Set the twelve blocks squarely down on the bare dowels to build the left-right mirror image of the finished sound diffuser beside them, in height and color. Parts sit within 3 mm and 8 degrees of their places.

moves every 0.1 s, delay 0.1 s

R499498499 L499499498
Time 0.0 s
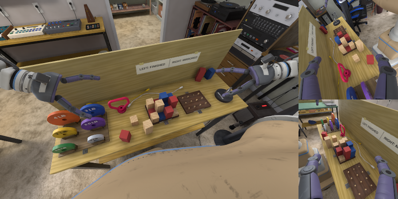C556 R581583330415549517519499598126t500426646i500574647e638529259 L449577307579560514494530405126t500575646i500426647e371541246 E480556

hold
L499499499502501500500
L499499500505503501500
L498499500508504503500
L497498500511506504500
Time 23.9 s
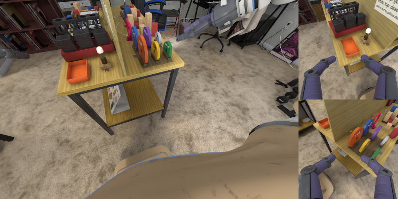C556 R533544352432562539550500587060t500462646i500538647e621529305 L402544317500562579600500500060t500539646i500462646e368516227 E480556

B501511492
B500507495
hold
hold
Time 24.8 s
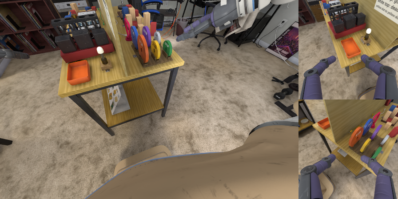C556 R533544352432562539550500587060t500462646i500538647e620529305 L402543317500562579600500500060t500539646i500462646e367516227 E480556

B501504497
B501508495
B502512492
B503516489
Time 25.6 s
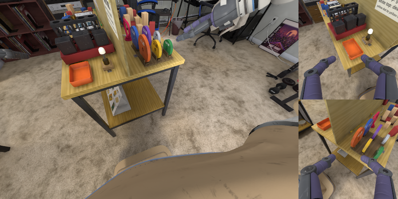C556 R532544352432562539550500587060t500462646i500538647e621529306 L402543317500562579600500500060t500539646i500462646e369516226 E480556

B506535476
B507537475
B507541473
B508544470
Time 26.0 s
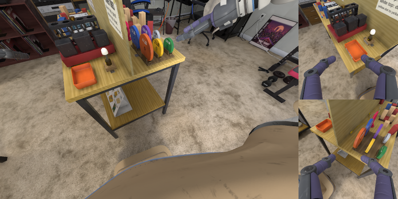C556 R532544352432562539550500587060t500462646i500538647e622529307 L402543317500562579600500500060t500539646i500462646e369516226 E480556

B509546468
B509550466
B510552464
B511555462
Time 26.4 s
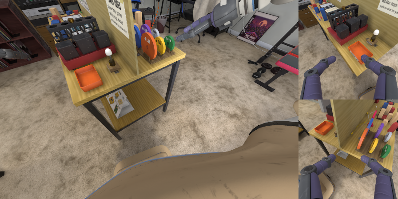C556 R532544352432561539550500587060t500462646i500538647e622529307 L402543317500562579600500500060t500539646i500462646e370516226 E480556

B511557462
B512561459
B512561458
B512563456
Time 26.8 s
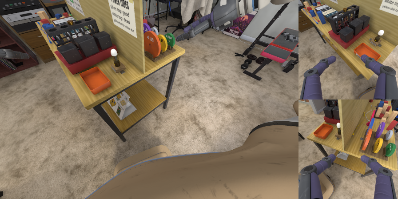C556 R532544352432562539550500587060t500462646i500538647e620530305 L402543317500562579600500500060t500539646i500462646e367516227 E480556

B513565455
B513567454
B514570452
B514571451
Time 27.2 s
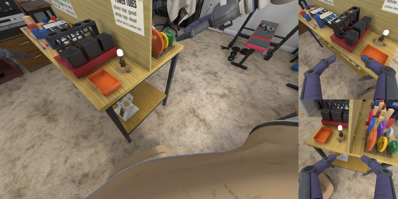C556 R532544352432561539550500587060t500462646i500538647e620530305 L402543317500562579600500500060t500539646i500462646e367516227 E480556

B514571452
B515572451
B515573450
B515574449
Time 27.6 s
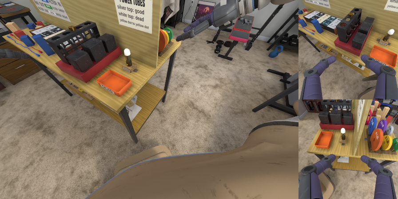C556 R533544352432562539550500587060t500462646i500538647e620530305 L402543317500562579600500500060t500539646i500462646e367516227 E480556

B515573450
B515574449
B515575449
B515574449
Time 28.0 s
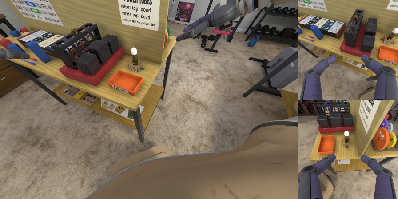C556 R533544352432562539550500587060t500462646i500538647e620530305 L402543317500562579600500500060t500539646i500462646e367516227 E480556

B515572450
B515573449
B514571452
B514571452
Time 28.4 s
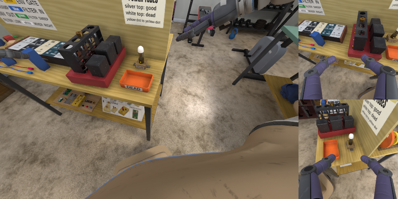C556 R533544352432562539550500587060t500462646i500538647e621530305 L402544317500562579600500500060t500539646i500462646e368516227 E480556

B514569453
B514568453
B514567454
B513564456
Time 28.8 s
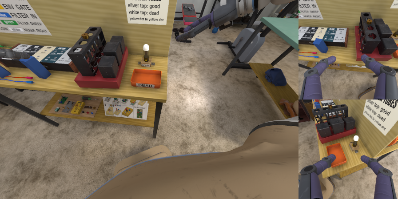C556 R533544352432562539550500587060t500462646i500538647e622530308 L402543317500562579600500500060t500539646i500462646e371516226 E480556

B512561458
B512560459
B511558460
B510556461
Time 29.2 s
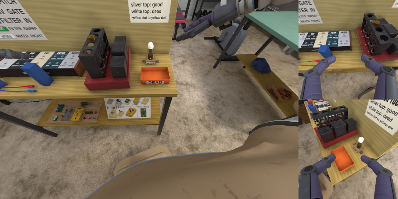C556 R533544352432562539550500587060t500462646i500538647e622530308 L402543317500562579600500500060t500539646i500462646e371516226 E480556

B510553464
B510550466
B509547468
B508545469
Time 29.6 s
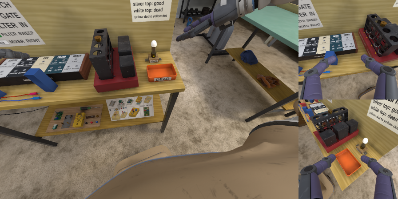C556 R533544352432562539550500587060t500462646i500538647e621530305 L402544317500562579600500500060t500539646i500462646e368516227 E480556

B508542471
B507538474
B506535476
B505531479
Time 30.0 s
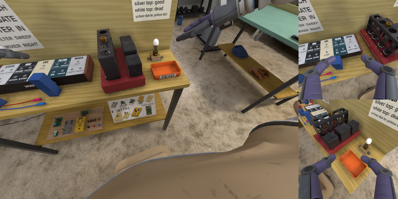C556 R533544352432562539550500587060t500462646i500538647e621529305 L402544317500562579600500500060t500539646i500462646e368516227 E480556

B505527482
B504524484
B504520486
B503517488
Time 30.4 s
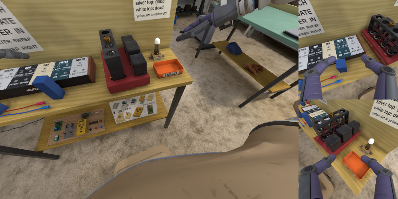C556 R533544352432562539550500587060t500462646i500538647e621529306 L402544317500562579600500500060t500539646i500462646e369516227 E480556

B502513491
B501510493
B501506496
hold
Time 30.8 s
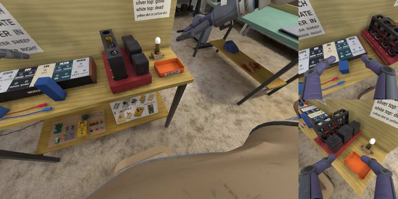C556 R533544352432562539550500587060t500462646i500538647e621529305 L402544317500562579600500500060t500539646i500462646e368516227 E480556

hold
hold
hold
hold
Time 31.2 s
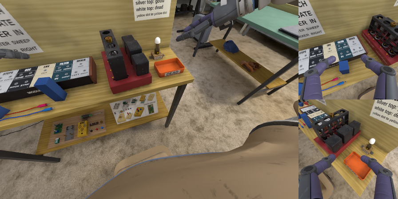C556 R533544352432562539550500587060t500462646i500538647e620529305 L402543317500562579600500500060t500539646i500462646e367516227 E480556

E504497
E523484
E550465
E572450
E574448
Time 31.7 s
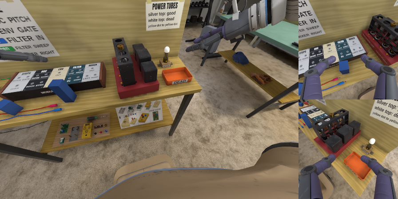C551 R547546346437562547560500580060t500462646i500538647e628531289 L413545327509562578599500488060t500539646i500462646e368517242 E487551

E554462
hold
hold
hold
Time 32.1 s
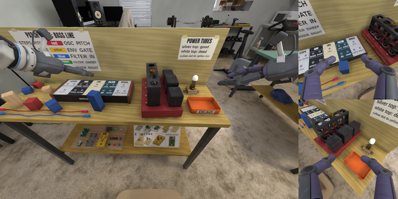C542 R570549331449562560576500565060t500462646i500538647e638534258 L436548342526562574594500467060t500539646i500462646e373520269 E499542

hold
hold
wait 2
B501505505
B501516514
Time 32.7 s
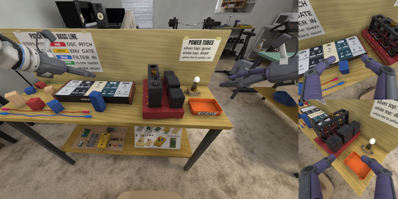C542 R572549330449562560577500564060t500462646i500538647e638534256 L438548342527562574594500466060t500539646i500462646e374521271 E500541

B502529525
B503541535
B503551544
B503556550
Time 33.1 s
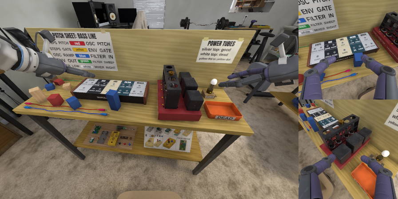C542 R571549330449561560577500564060t500462646i500538647e636534257 L437548343527562574594500466060t500539646i500462646e372521270 E500541

B503560554
B503562555
B503560552
B503554548
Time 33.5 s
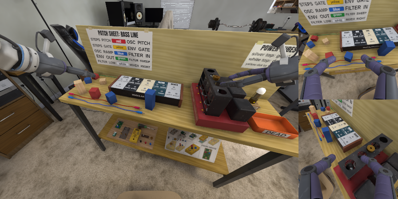C542 R572549330449562560577500564060t500462646i500538647e642534253 L438548342527562574594500466060t500539646i500462646e378521272 E500541

B503547542
B503537533
B502525522
B501512510
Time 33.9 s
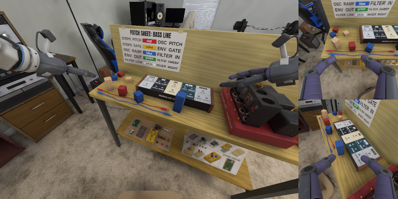C542 R572549330450562560577500564060t500462646i500538647e639534256 L438548342527562574594500466060t500539646i500462646e375521270 E500541

hold
hold
hold
hold
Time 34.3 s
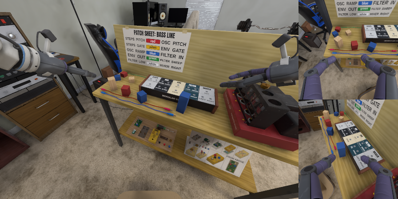C542 R572549330449562560577500564060t500462646i500538647e638534256 L438548342527562574594500466060t500539646i500462646e373520271 E500541

hold
hold
hold
R492502502
R483506506e496497510
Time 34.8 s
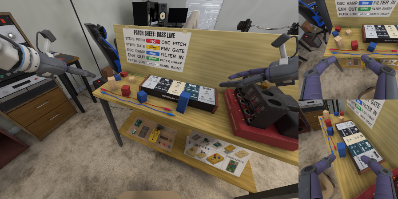C542 R572549330449562560577500564060t500462646i500538647e638534256 L438548342527562574594500466060t500539646i500462646e374521270 E500541

R473510511501501500500
R464513514
R458516516501500501500
R457517517501501502500
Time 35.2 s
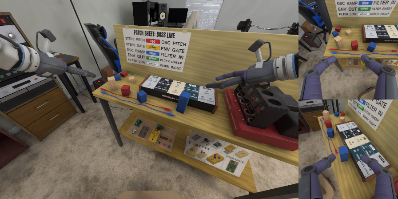C542 R563553334450561561577500564060t500462646i500538647e634534264 L438548343527562574594500466060t500539646i500462646e374521270 E500541

R457517517502501501500
R457517517502501501500
R456518518
R455518518502501501500
